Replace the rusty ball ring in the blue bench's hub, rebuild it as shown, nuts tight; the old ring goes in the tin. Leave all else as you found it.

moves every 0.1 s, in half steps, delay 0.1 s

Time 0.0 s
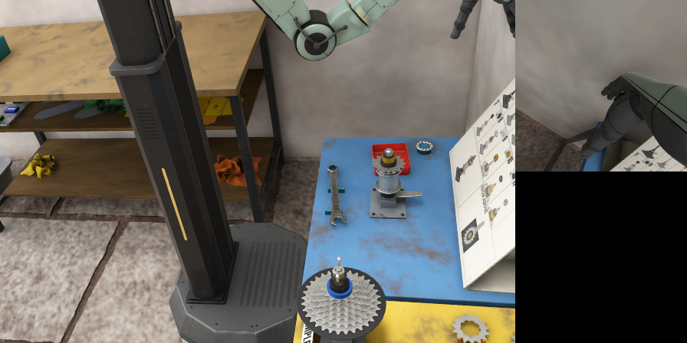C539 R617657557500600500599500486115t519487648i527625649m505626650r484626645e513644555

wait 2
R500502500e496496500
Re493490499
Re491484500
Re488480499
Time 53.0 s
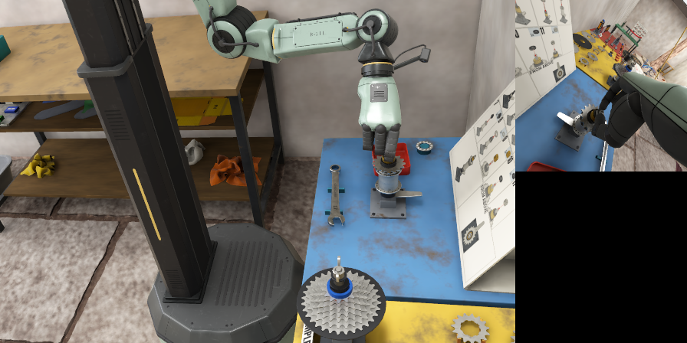C539 R542680475499600496487496401002t523539629i525569631m508552579r487550571e464630544

R500502500499474498500t503524486m500501498r500501497
R500502500499474498500
R502502499500476500500
R502502499498482501500m500502499r500501499
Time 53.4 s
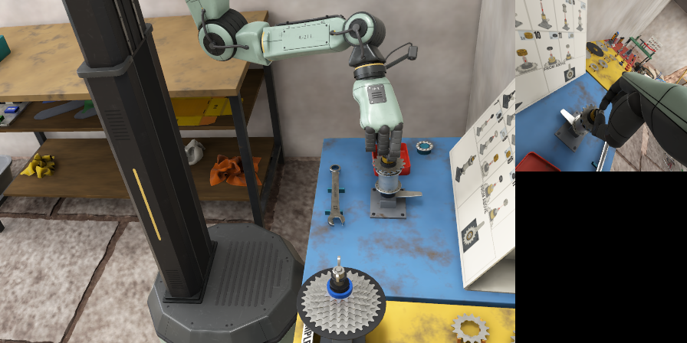C539 R542680475500600496506496400003t523539629i525569631m508553577r487550568e459632546

R500502500498490501500
R500502500500496500500
hold
hold
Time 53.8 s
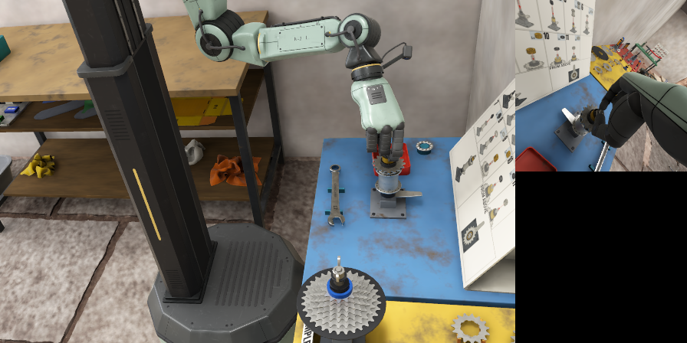C539 R542679475501600496510496401003t523539629i525569631m508554576r487551567e458632546

R502502499500490500500t503523487i505478485
R502502499500478500500
R502502499500466500500t502522488
R501502497500454500500
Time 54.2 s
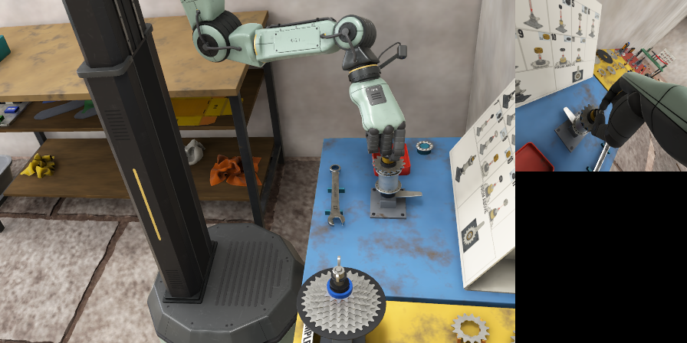C539 R542679475501600496521496402004t523539629i524569631m508554576r487551567e457632546

R502502499500446500500i505479486
R502502499500444500500
R502502499499444498500
R502502499499444498500
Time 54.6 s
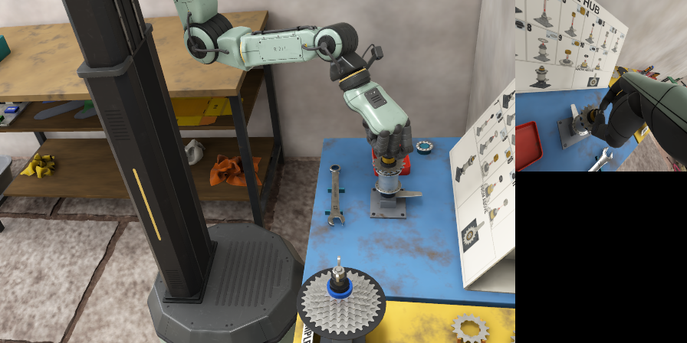C539 R543679475502600497558496418004t523539629i524569631m508554576r487551567e451633547

R504502498500446500500t502521488
R504502498500446500500
R503502501500446500500
R503502501500444500500
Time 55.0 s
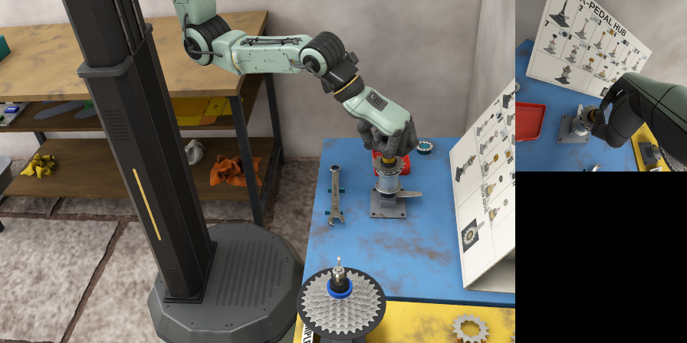C539 R543679474504600498586496448004t523539629i524569631m508554576r487551567e450633545

R503502501500440500500
R503502501500438500500
R503502501500434500500
R504502503500430500500
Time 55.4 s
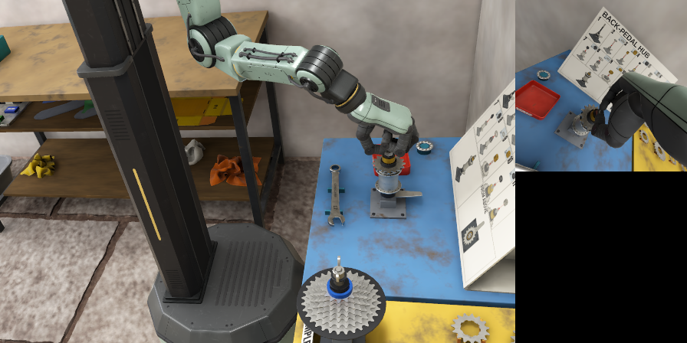C539 R544679475504600500600496498004t523539629i524569631m508554576r487551567e456631535

R504502503500428500500
R504502503500428500500
R504502503500428500500
R502502504501428502500
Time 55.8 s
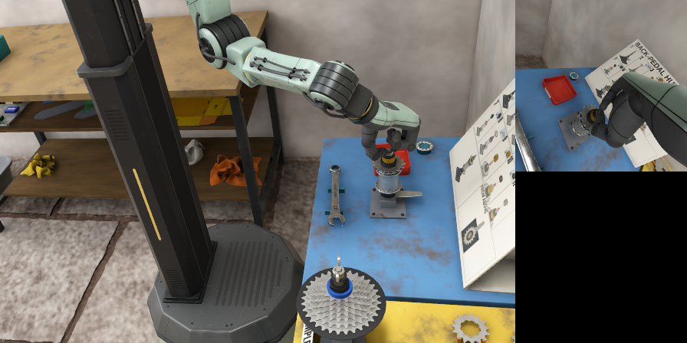C539 R544679475504600502589495544004t523539629i524569631m508554576r487551567e463626525

R502504504501428502500
R502504504500428500500
R502502504500428500500
R500502504500430500500
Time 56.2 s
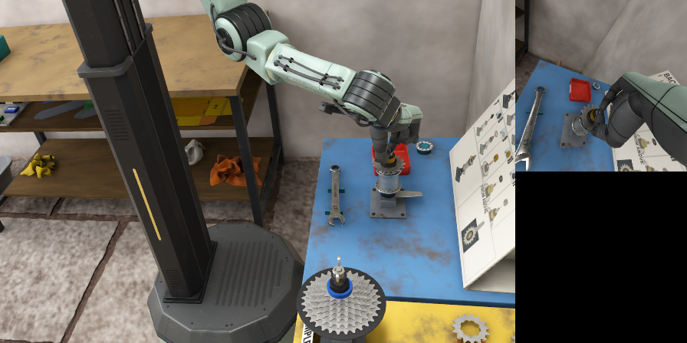C539 R545679476503600504553495585004t523539629i524569631m508554576r487551567e475617512

R500502504498430501500
R500502504499430503500
R499502503501436502500
R499502503500446500500
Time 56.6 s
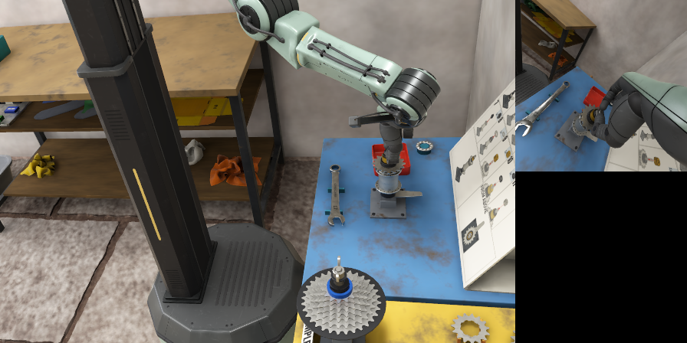C539 R545679476500600505503495600004t523539629i524569631m508554576r487551567e489603503

R499502503498462501500
R499502503498476501500
R498502501500486500500
Rt500522488
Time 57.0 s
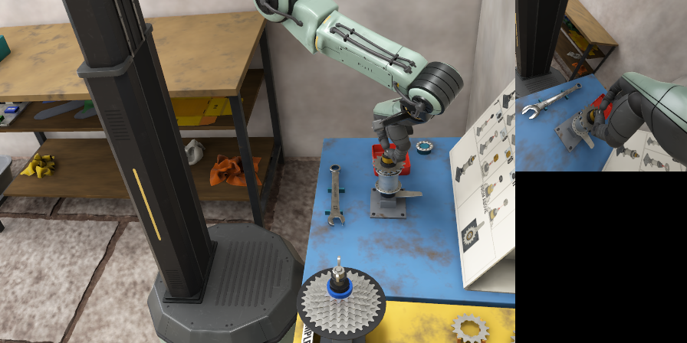C539 R544679477499600504477496597004t523539629i524569631m508554576r487551567e498593500

hold
hold
R500504500498504501500t500512494i502488493
R500504500498506501500t500501499i500499499
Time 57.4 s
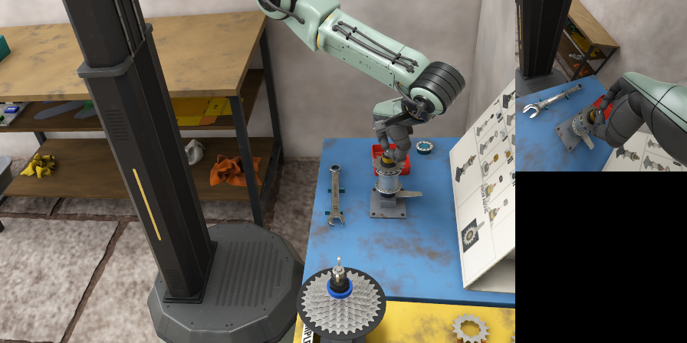C539 R544679477499600505476495597004t523539629i524569631m508554576r487551567e499592500

R500504500500512500500t500499500i500501500
R500502500500518500500
R501502497499530498500t501499500i500501500
R501502497499544498500t501498500i500502500
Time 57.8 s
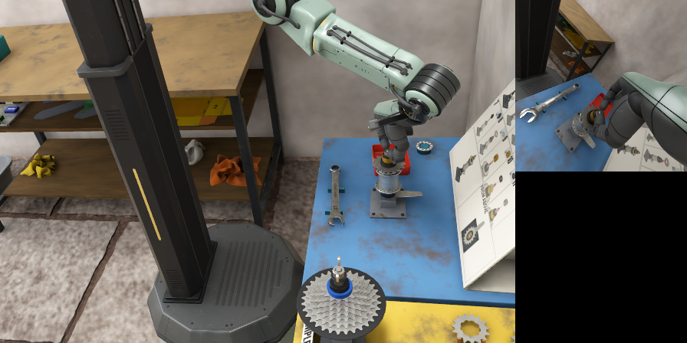C539 R544679477499600505490495599006t523537629i524570631m508554576r487551567e494597501

R501502497500558500500t500495500i499505500
R501502497500570500500t500494500i499509500m500499506r500498505
R500502496499574498500t499496500i499506500m500498509r500497508
R500500496499576498500t500501500m500498509r500498509
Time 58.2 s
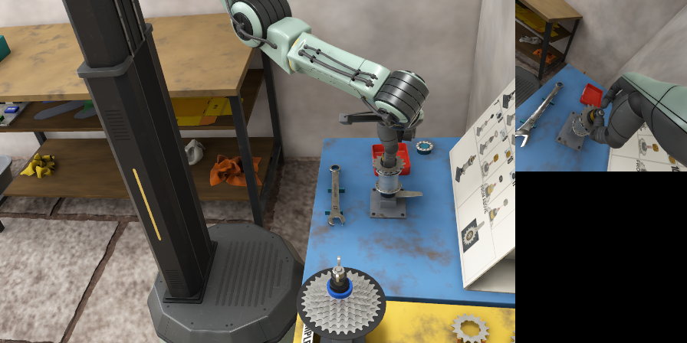C539 R545680476501600504537496593015t523532629i523578631m508553581r487549571e481611507

R498498496500578500500t499503500m500500507r500499507
R499500498499578498500m500500505r500500505
R499500498499578498500t499502500m500500503
R498500496499578498500t500501500m500500502
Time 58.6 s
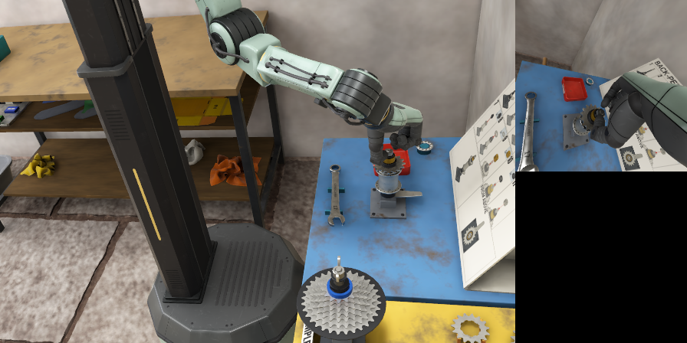C539 R545680475503600503578496563012t522534629i523578631m508552588r487548579e470620516

R498498496499578498500t500501500
R497498499499578498500
R497498499499574498500
R497498499497570499500
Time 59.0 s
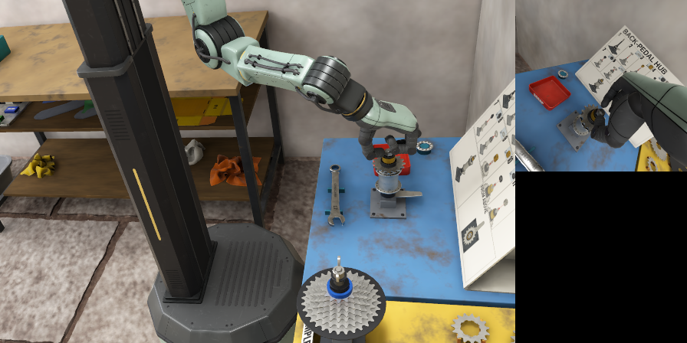C539 R544680475504600501600496503011t522535629i523578631m508552589r487548579e457630534

R499498498497568499500
R499498498499564498500
R499498498499560498500
R498498501497556499500
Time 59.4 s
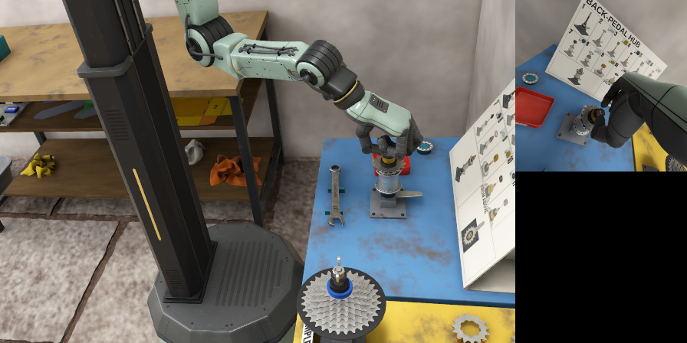C539 R544680474504600499590496456011t522535629i523578631m508552589r487548579e451633544

R498498501497554499500
R498498501498554501500
R498498501498554501500
R500500500498554501500
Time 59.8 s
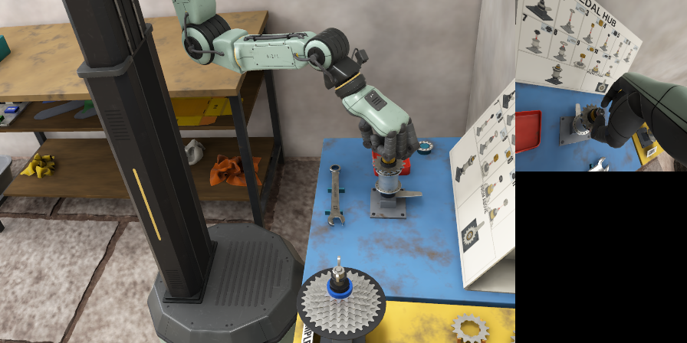C539 R543680475503600497568496427011t522535629i523578631m508552589r487548579e450633547

R500500500500556500500
R499498503500558500500
R499500503500560500500
R499500503500566500500
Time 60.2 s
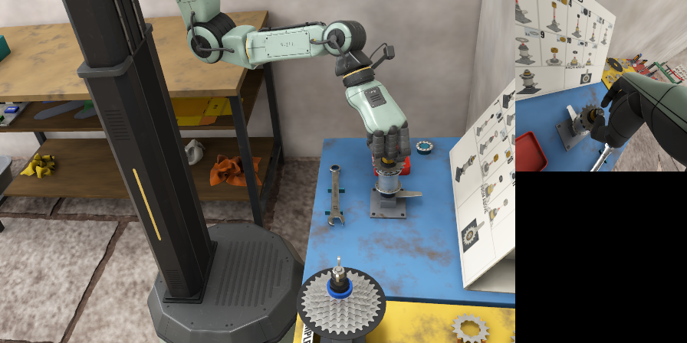C539 R542680475502600496531496405011t522535629i523578631m508552589r487548579e453633547

R499500503500570500500
R501500502501572502500
R502500504501574502500
R502500504501576502500
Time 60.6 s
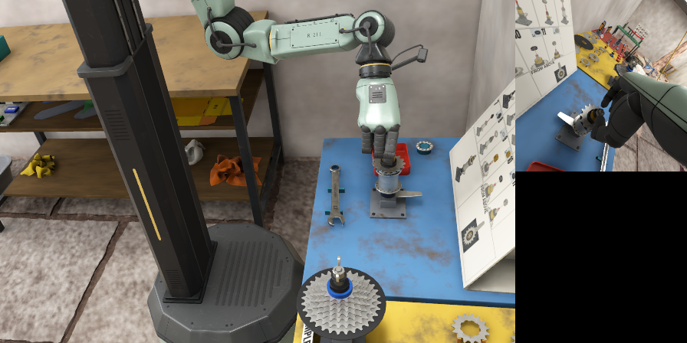C539 R542680475500600496478496403011t522535629i523578631m508552589r487548579e464630544

R501500502502576504500
R501498502502566504500
R502498504503554501500
R499500503503538501500
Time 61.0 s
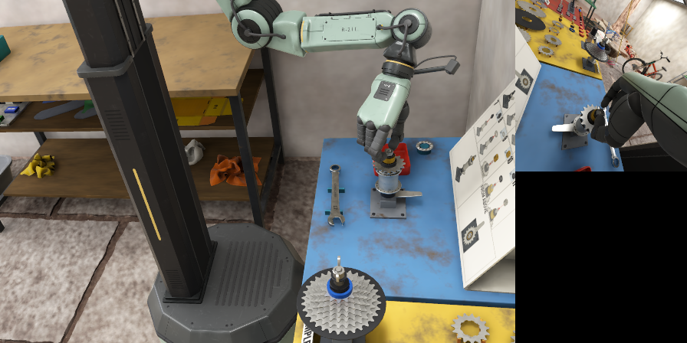C539 R542680476497600496432495427011t522535629i523578631m508552589r487548579e481623538

R498498501501524502500
R500498500500512500500
R500500500502504499500
R500500500
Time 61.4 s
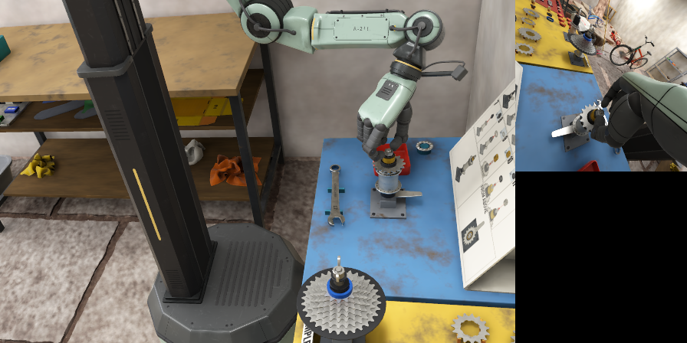C539 R542680476497600497420496440011t522535629i523578631m508552589r487548579e487619535

hold
Ri500498499
Rt500504500i501495500
R500500500500498500500i501495500
Ri501495500
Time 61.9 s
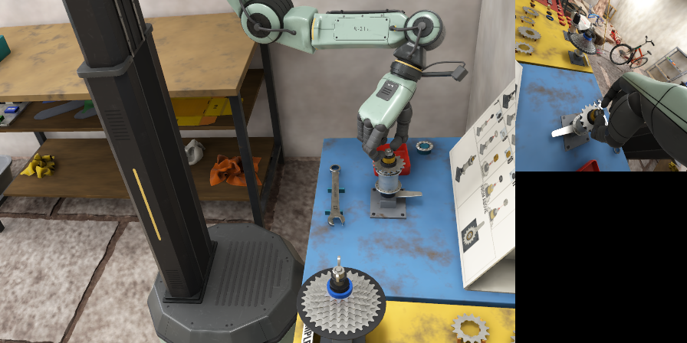C539 R542680476497600497421496439008t522537629i524575631m508552589r487548579e487619535

R500500500500498500500t500498500i500495500
R500500500500496500500t500497500i500495500
R500500500500494500500i500495500
R500500500500488500500t501503499i501497498
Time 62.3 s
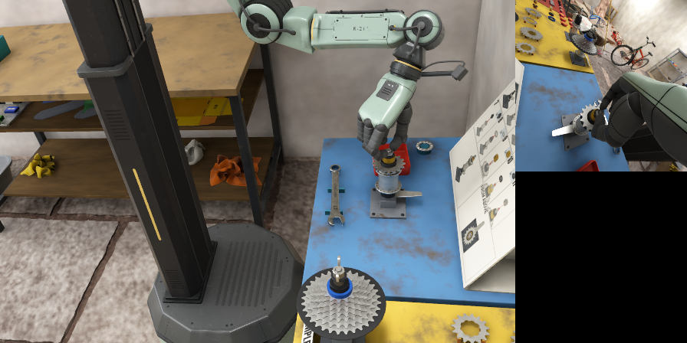C539 R542680476497600497422496438006t522536629i524570631m508552589r487548579e487619535

R500502500500480500500t501512495i502490494m500500497r500500497
R500502500500468500500t502519491i503484489m500500496r500500496
R500500500500456500500t502520490i504482488
R501500497499442498500t502521490i503480488m500500496r500500497
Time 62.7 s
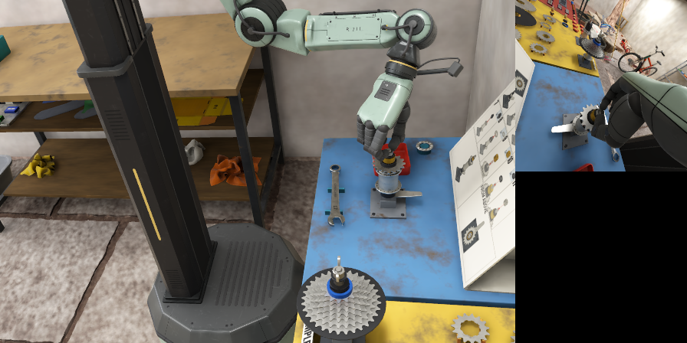C539 R542680476497600497433496426003t523538628i526569630m508552587r487549577e482622537

R503500496499430498500m500500496r500500497
R501500497498426501500t503521489m500500496r500500497
R499502498498424501500i505479487m500500496r500501497
R501502497500426500500m500500496r500501497
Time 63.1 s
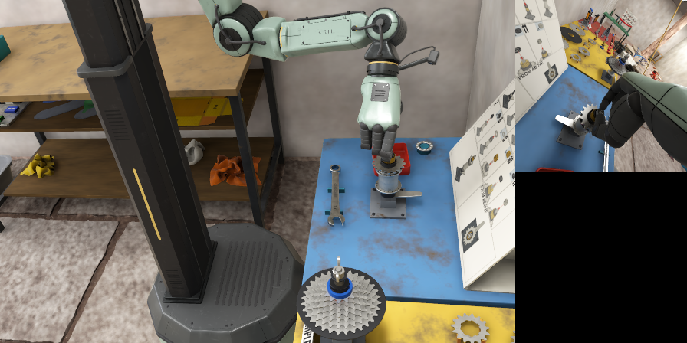C539 R542679475499600496476496403003t522539629i524569631m508552582r487549573e468629543

R501502497500428500500
R501502497499432498500m500500497r500501497
R502502499499436498500
R502502499499440498500m500501498
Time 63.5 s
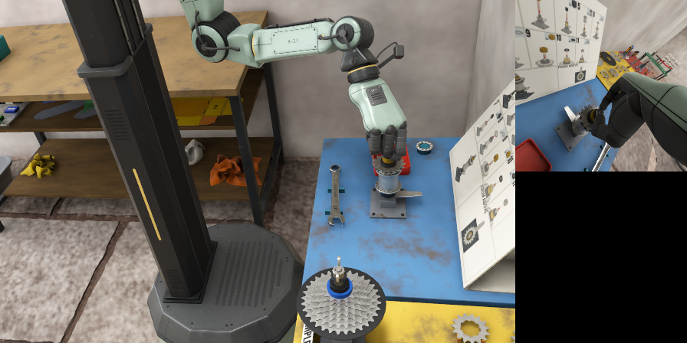C539 R543679475501600496535496406003t523539629i524569631m508553578r487550569e453633547

R502502499500444500500r500502499
R502502499500446500500
R502502499500446500500
R503502501500446500500
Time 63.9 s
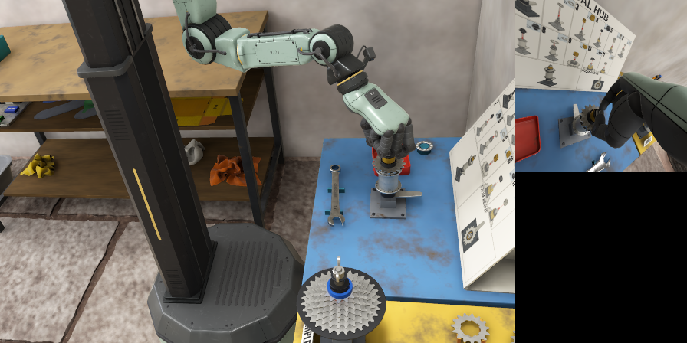C539 R543679474503600497567496426003t523539629i524569631m508553576r487552568e450633547

R503502501500446500500
R503502501500446500500
R503502501500444500500
R503502501500440500500
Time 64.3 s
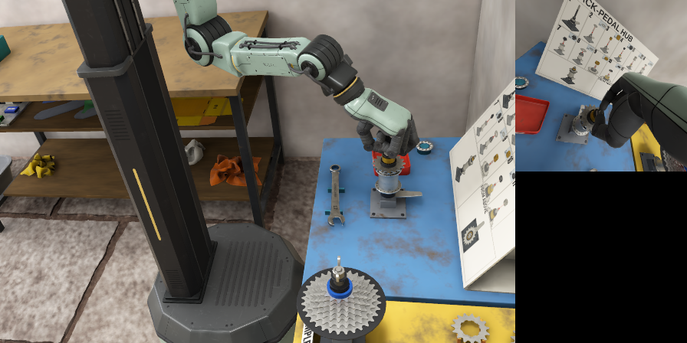C539 R544679474504600498591496459003t523539629i524569631m508554576r487552568e451633543

R503502501500436500500
R503502501500432500500
R503504501500430500500
R504504503500426500500
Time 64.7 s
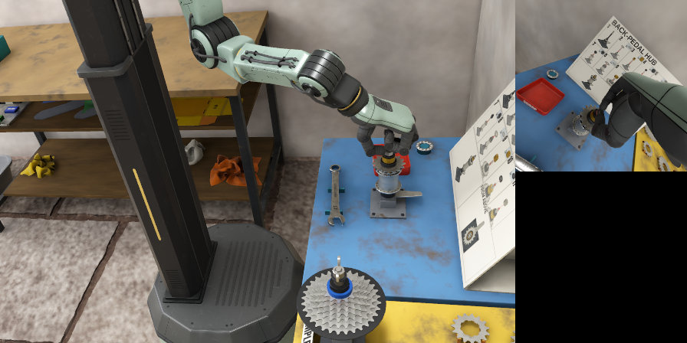C539 R544679475504600500599496513003t523539629i524569631m508554576r487552568e459629530

R502504504500424500500
R502504504500424500500
R502504504501426502500
R502504504501426502500
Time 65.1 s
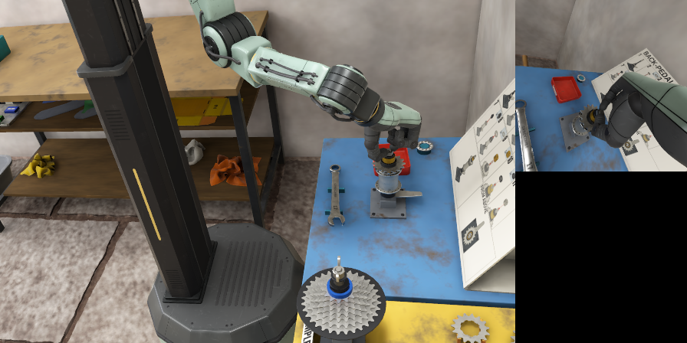C539 R545679475504600502581495559003t523539629i524569631m508554576r487552568e467623519

R502504504500424500500
R500504504498424501500
R500504504499426503500
R499504503501428502500
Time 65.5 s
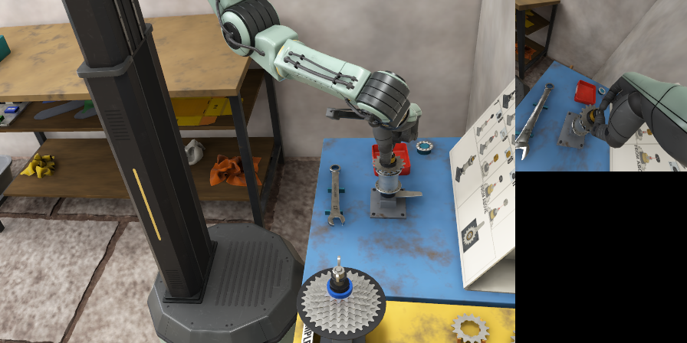C539 R545679476502600504530496595003t523539629i524569631m508554576r487552568e485607505

R499504503500436500500
R499502503498446501500
R499504503498460501500
R498504501499474503500
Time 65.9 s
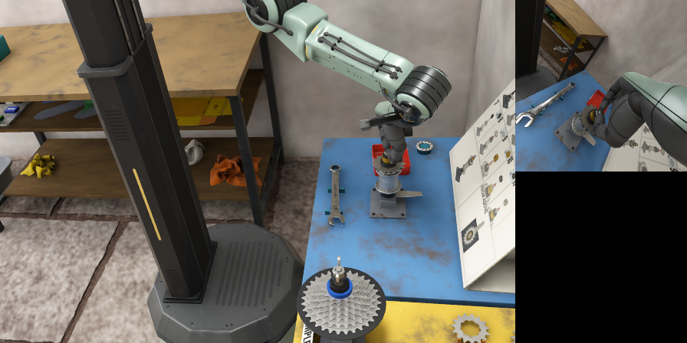C539 R544679477500600504485496599003t523539629i524569631m508554576r487552568e496595500

R500504500498486501500
hold
R500504500500498500500
hold
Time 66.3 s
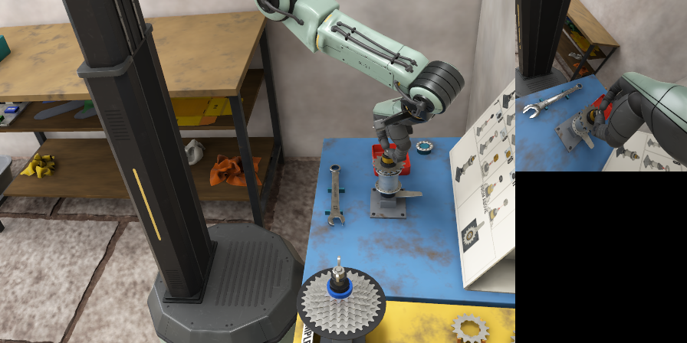C539 R544679477499600504476496597003t523539629i524569631m508554576r487552568e499592500

hold
R500504500500504500500t501519490i504482489
R500504500500506500500t500508496i501492496
R500504500498510501500t500499500i500499500
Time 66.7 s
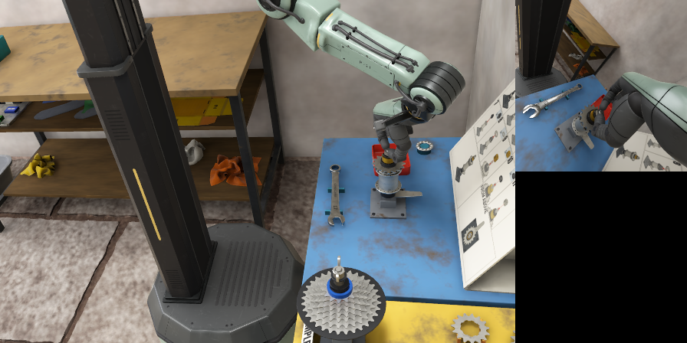C539 R544679477499600505477495597003t523539629i524569631m508554576r487552568e499592499

R500504500498518501500i500501500
R500502500500530500500
R501502497499544498500t501499500i500502500
R500502496499558498500t501497500i500503500
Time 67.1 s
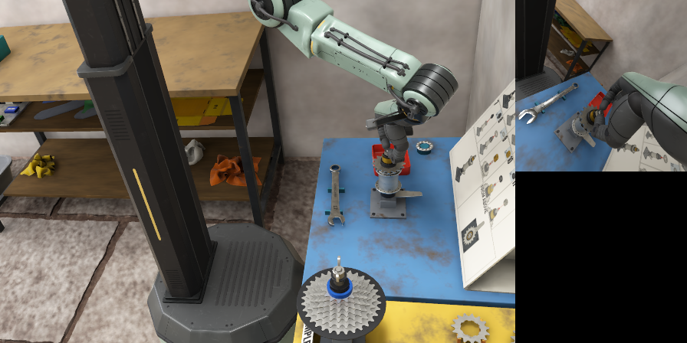C539 R545679477500600505494495600005t523537629i524570631m508554576r487552568e492600502

R500502496500570500500t501493502i499508500m500499503r500499502
R501502497500576500500t500494500i499509499m500499507r500497507
R499500498500578500500t499499499i499506499m500498509r500497508
R499500498499578498500t499503499i500501500m500500507r500498508
